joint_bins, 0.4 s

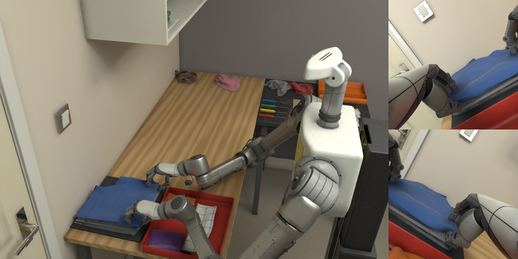R joints 27 28 -50 97 -20 -56 73, 699 -114 74, 47 7 -88, 88 0 47, 31, tips 15 27 134, 26 74 136, 7 74 135, -11 74 131. L joints 29 28 -53 96 -20 -58 77, 697 96 74, 46 -7 -88, -89 -1 -47, 31, tips 15 -27 134, 26 -75 136, 6 -74 135, -11 -75 132. Torso joints 755. Base. Camera 206 1142 1195, 21 -82 -53, -97 -24 0

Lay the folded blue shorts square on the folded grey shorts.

128 129 128 131 133 125 126 94 128 130 128 128 127 128 128 128 129 128 128 128 129 129 128 131 135 124 124 93 128 127 128 128 130 128 128 128 128 128 128 128 128 128 128 128
